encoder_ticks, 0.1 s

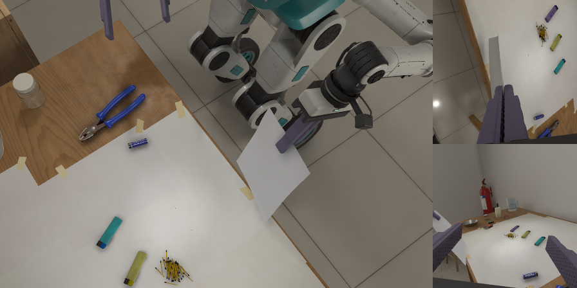R joints 40 48 -62 131 26 -16 -132, 422 46 237, 45 89 -7, 85 -45 -29, 128. L joints -44 53 74 133 -94 90 91, 326 463 201, 55 -9 -83, 82 -10 56, 2. Torso joints 301. Camera 694 789 1280, -22 -35 -91, -82 58 -3
2501,2597,1337,3540,2349,1861,541,128,1549,2647,2894,3558,974,3075,3079,2,301

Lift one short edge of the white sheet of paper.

2501,2597,1337,3540,2349,1859,541,128,1532,2669,2904,3593,948,3121,3189,0,301
